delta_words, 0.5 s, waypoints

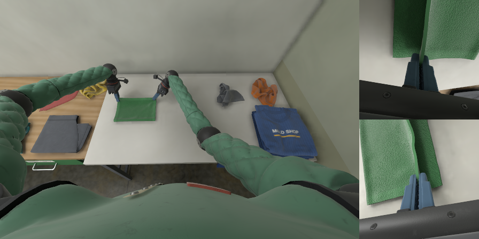R -180 815 679, -64 72 -26, 0 34 94, 3. L -437 810 661, 0 94 -33, 0 -33 -94, 3. Base. Head 0 58. Camera 1674, 0 85 52, 100 0 0

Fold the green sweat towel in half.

R down 7 away 6 tipaway 0 close 3 L left 1 down 10 away 6 tipnear 1 open 2 B500500500 E500500
